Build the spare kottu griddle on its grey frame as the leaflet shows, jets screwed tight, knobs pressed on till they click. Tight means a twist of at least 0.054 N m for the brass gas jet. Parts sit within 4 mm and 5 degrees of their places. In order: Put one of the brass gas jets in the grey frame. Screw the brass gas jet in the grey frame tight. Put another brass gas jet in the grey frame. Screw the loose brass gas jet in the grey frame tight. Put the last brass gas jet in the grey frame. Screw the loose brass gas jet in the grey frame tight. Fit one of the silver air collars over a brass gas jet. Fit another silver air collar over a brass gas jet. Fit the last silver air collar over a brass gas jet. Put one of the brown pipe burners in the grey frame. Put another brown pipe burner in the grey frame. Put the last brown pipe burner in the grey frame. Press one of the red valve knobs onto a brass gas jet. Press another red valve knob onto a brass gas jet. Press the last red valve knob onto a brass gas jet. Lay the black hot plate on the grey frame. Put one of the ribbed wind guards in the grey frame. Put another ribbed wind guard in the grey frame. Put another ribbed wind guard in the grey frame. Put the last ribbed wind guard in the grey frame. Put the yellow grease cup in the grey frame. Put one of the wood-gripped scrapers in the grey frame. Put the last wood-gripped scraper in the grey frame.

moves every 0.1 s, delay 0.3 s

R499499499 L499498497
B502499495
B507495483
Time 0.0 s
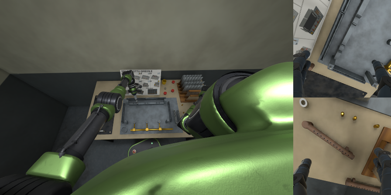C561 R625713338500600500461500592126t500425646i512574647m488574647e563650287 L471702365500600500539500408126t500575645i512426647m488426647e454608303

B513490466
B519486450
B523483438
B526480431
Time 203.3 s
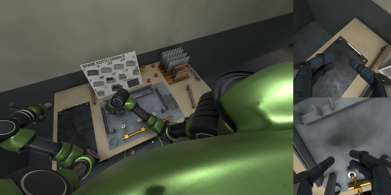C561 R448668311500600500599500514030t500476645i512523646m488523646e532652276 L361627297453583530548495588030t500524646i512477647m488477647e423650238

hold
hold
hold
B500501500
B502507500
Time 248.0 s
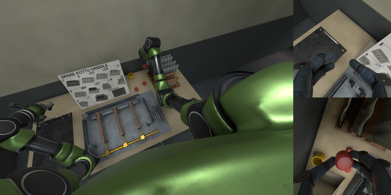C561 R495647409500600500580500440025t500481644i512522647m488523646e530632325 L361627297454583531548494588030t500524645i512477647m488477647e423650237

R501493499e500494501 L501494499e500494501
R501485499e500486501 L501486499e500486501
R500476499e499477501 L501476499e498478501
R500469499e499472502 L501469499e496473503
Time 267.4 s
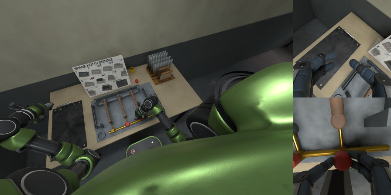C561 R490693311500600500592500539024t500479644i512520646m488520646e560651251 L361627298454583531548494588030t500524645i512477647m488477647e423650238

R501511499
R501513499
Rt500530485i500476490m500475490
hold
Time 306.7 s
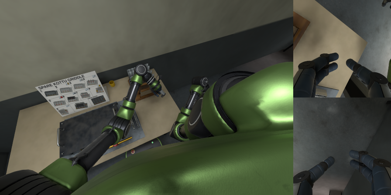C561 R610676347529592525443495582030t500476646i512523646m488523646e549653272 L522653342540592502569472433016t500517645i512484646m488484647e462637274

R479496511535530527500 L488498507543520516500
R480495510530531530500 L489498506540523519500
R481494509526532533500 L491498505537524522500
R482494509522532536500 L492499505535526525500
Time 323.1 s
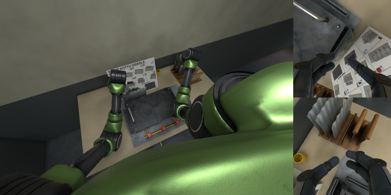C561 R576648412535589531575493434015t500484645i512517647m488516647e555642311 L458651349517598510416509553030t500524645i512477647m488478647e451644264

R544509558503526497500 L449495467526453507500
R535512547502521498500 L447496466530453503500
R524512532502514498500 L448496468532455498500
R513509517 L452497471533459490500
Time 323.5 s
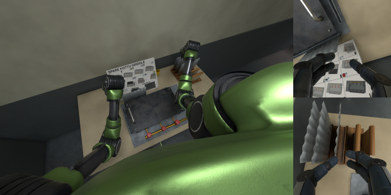C561 R593651433545587518548493413016t500483645i512516646m488516647e559630328 L442649340499594534400499502030t500524645i512477647m488478647e449649252

R505503506502503499500 L458498474533463483500
L466499478532467476500
R500498499 L473500482530470471500
L478500486527472467500
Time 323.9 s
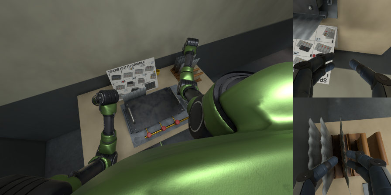C561 R599655442548587513537493407016t500483645i512516646m488516647e561623335 L425648331482576562412516456030t500524645i512477647m488478647e445653234

L482500489524473465500
L484499490520474462500
L485499491517475461500
L486499491515475459500
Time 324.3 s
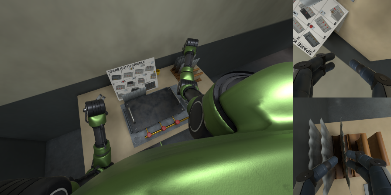C561 R599654442548586514536494407016t500483645i512516646m488516647e561623335 L417647327482559579444560443030t500524645i512477647m488478647e445653223

L487499491514476458500
L488499492512476457500
L488499492511477457500
L487499492510477457500
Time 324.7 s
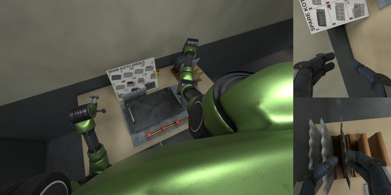C561 R599655442548586514537494407016t500483645i512516646m488516647e561623335 L412647325483551584497585448030t500524645i512477647m488478647e446653220

L487499492509477457500
L485499491507476457500
L484498490505476456500
L481498489501475456500
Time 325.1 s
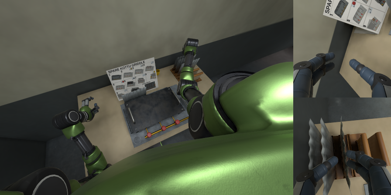C561 R599655442548586514537494407016t500483645i512516646m488516647e561623335 L408647322484548586552578466030t500524645i512477647m488478647e447653220

L477497487498474456500
L469497484493472458500
L460496479489468461500
L449496474484461467500
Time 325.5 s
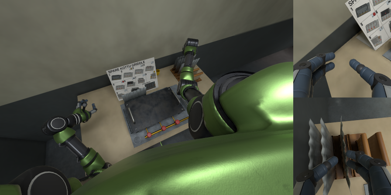C561 R599655442548586514537494407016t500483645i512516646m488516647e561623335 L402646319485554583591541490030t500524645i512477647m488478647e446653222

L440495469479454473500
L435495466476449481500
L436495467475450487500
L445496471479456493500
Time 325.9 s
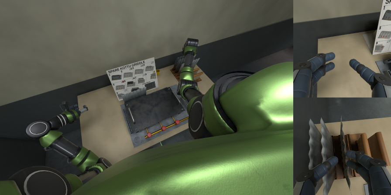C561 R600654442549586514537494407016t500483645i512516646m488516647e561623335 L386646311479574565596502528030t500524645i512477647m488478647e438653228

L456496477484463496500
L469497483491471499500
L480498488496478501500
L490499493499487502500
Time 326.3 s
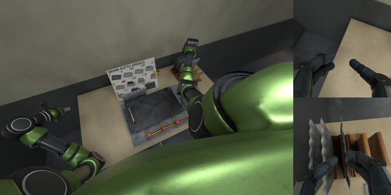C561 R600654442549586514537494407016t500483645i512516646m488516647e561623335 L367645300465589528569504572030t500524645i512477647m488478647e428651235

hold
hold
hold
hold
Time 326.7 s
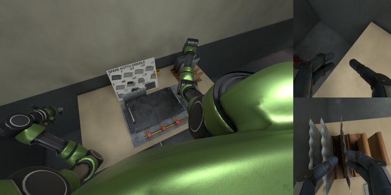C561 R600654442549586514537494407016t500483645i512516646m488516647e561623335 L361644297460590518553507584030t500524645i512477647m488478647e427651236

hold
hold
L500501499
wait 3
R504503495502500501500
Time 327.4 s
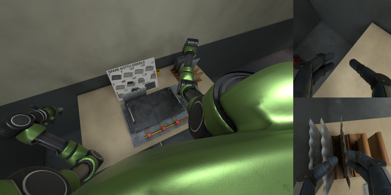C561 R600654442549586514537494407016t500483645i512516646m488516647e561623335 L361644297459590517553508584030t500524645i512477647m488478647e427651236

R508508492504500502500
R512515493
R512519498t500504500i500496500m500495500 L500499498
R512522502t500505500i500495500m500494500
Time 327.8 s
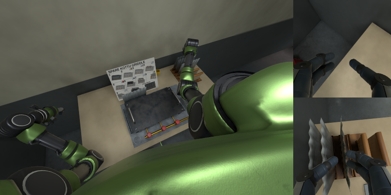C561 R601656441548587515536496407016t500483645i512516646m488516647e562624334 L361645297459590517553508584030t500524645i512477647m488478647e427651236

R511521503
R508514502t500505500i500495500m500494499
R504506500t500505500i500495500m500494499
Rt500505500i500495500m500494500
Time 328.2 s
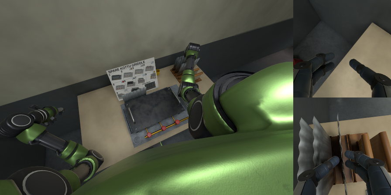C561 R605663442547587516536498407008t500487645i512512647m488511647e563625333 L361645297459590517553508584030t500524645i512477647m488478647e427651236

Rt500499500i500495500m500499500
Rt500505497i500496498m500496498
Rt500516491i500489494m500488493
Rt500527485i500482490m500481490
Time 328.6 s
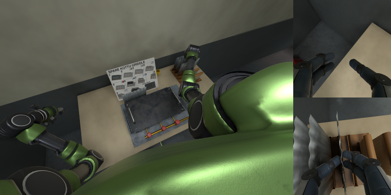C561 R606665442547587517537498407001t500490646i512508647m488508647e564624333 L361645297459590517553508584030t500524645i512477647m488478647e427651236

R500497499t500528483i500480489m500479488
R500487498t500526484
R500476498
R500467497
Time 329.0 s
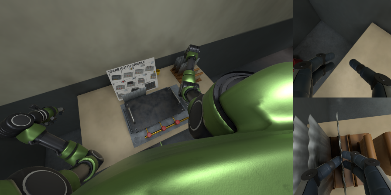C561 R606665442547587517537498407000t500492644i512507646m488507646e564624333 L361645297459590517553508584030t500524645i512477647m488478647e427651236

R498464496t500525485
R489466489
R477469480
R461476468
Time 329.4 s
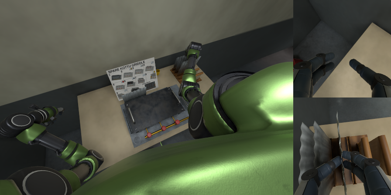C561 R606656441547587517537498407000t500492644i512507646m488507646e564624333 L361645297459590517553508584030t500524645i512477647m488478647e427651236

R449482459499500499500
R442488453
R439493451
R439496451498501500500
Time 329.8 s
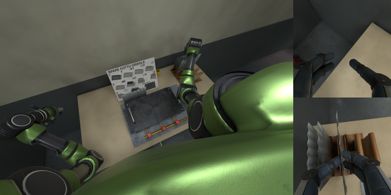C561 R595648433547587517537498407000t500492644i512507646m488507646e559630328 L361645297459590517553508584030t500524645i512477647m488478647e427651236

R439498452
R440500452
R439501452498500500500
R439502451
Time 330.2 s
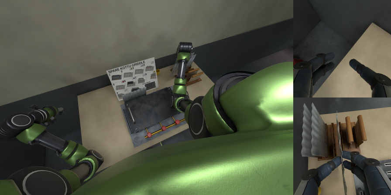C561 R575646417548586516537497407000t500492644i512507646m488507646e550640316 L361645297459590517553508584030t500524645i512477647m488478647e427651236

R439503451498500499500
R439504451
R439506452
R440508453
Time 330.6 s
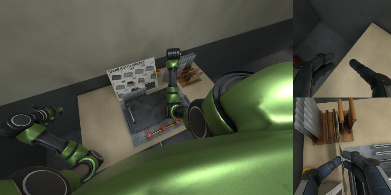C561 R555647401548586515537496407000t500492644i512507646m488507646e542646305 L361645297459590517553508584030t500524645i512477647m488478647e427651236

R443511455
R454514463499500500500
R467515472
R482512484
